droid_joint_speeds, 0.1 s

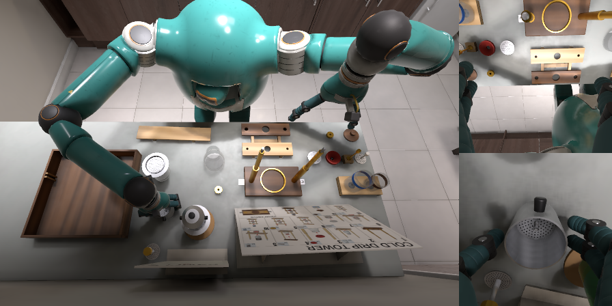R joints 100 57 -72 95 87 -86 -54, 536 -151 42, 1 -1 -100, -42 91 -1, 69, tips 0 -44 146, 12 42 147, -12 42 147. L joints 122 98 -50 121 -50 115 -26, 328 293 339, 0 0 -100, 0 -100 0, 126, tips 0 75 145, 12 -74 147, -12 -74 147. Torso joints 396. Base. Camera 655 71 812, -41 -1 -91, -7 100 2

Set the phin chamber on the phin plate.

[0.00, 0.00, 0.00, 0.00, 0.00, 0.00, 0.00, 0.59, 0.000, 0.080, 0.000, 0.000, -0.080, 0.000, 0.000, -0.080, 0.000, 0.00, 0.00, 0.00, 0.00, 0.00, 0.00, 0.00, 0.00, 0.000, 0.000, 0.000, 0.000, 0.000, 0.000, 0.000, 0.000, 0.000, 0.000, 0.000, 0.000, 0.00]
